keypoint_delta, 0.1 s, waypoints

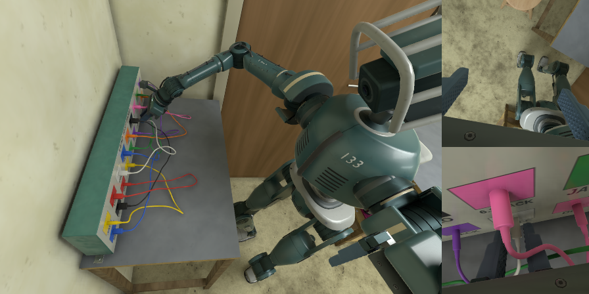R -229 672 678, -62 79 -6, -10 0 100, 21. L 230 296 12, 0 100 0, -35 0 94, 110. Base. Camera 740, 12 76 63, 99 -15 0

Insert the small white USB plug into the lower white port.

R536465504502500482499500520 L500500500 B500500500
